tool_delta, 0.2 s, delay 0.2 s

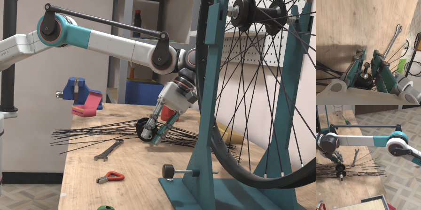R 7 234 939, -45 86 -25, -87 -48 -11, 23. Camera 275, 1 15 99, 100 -10 0

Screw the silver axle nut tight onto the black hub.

R499505501547500509500
